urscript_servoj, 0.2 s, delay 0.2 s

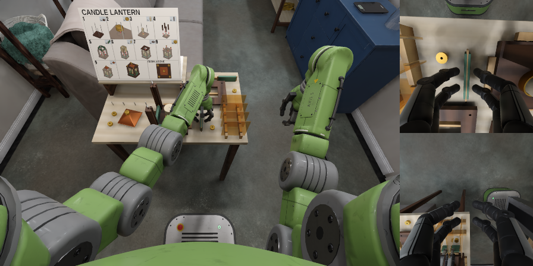R joints 20 -9 88 35 116 153 -83, 495 -347 988, 0 0 -100, -100 1 0, 21, tips 19 -19 147, 18 19 146, -18 19 146, -18 -19 147. L joints -22 30 33 30 142 114 74, 598 -11 845, 0 0 -100, 0 100 0, 24, tips 18 20 146, 18 -20 146, -18 -20 147, -18 20 146. Torso joints 722. Base. Camera 101 -2 1552, 50 0 -87, 0 -100 0
servoj([0.3444, -0.1580, 1.5440, 0.6164, 2.0194, 2.6679, -1.4557]) # right
rq_move(212) # right
set_thumb([0.019, -0.019, 0.147]) # right
set_index([0.018, 0.019, 0.146]) # right
set_middle([-0.018, 0.019, 0.146]) # right
set_ring([-0.018, -0.019, 0.147]) # right
servoj([-0.3819, 0.5207, 0.5774, 0.5281, 2.4847, 1.9909, 1.2948]) # left
rq_move(206) # left
set_thumb([0.018, 0.020, 0.146]) # left
set_index([0.018, -0.020, 0.146]) # left
set_middle([-0.018, -0.020, 0.147]) # left
set_ring([-0.018, 0.020, 0.146]) # left
set_torso([0.722])
set_base([0.000, 0.000, 0.0000])

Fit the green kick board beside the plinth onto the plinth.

rq_move(211) # right
set_middle([-0.018, 0.018, 0.146]) # right
set_ring([-0.018, -0.020, 0.147]) # right
servoj([-0.3820, 0.5263, 0.5448, 0.5320, 2.5061, 1.9506, 1.3158]) # left
set_middle([-0.018, -0.019, 0.147]) # left
set_base([0.000, 0.000, 0.0001])
